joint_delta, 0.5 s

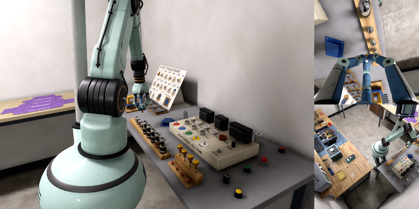R joints -57 26 115 -11 35 -68, 230 376 122, 0 1 -100, -69 73 0, 5, tips 0 -10 146, 9 5 146, -9 5 146. Torso joints 284. Base. Camera -104 -574 493, 39 86 -33, 90 -43 -5

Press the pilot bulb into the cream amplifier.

R642406631502450436495t500510494i487493492m513493492 B500500500
